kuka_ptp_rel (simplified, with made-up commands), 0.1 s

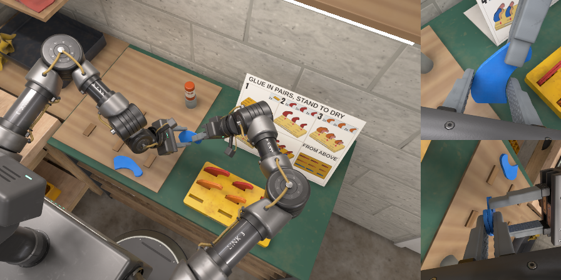R joints 91 23 -98 76 -57 45 102, 544 -54 176, -36 66 -66, -64 35 69, 9. L joints 102 8 -113 119 -55 -46 -37, 534 -11 161, 64 -35 -68, -67 -69 -27, 45. Torso joints 775. Base. Camera 160 -327 1116, 38 22 -90, 51 -86 1

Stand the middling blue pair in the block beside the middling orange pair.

R: GRIP(7.6)
L: GRIP(61.2)
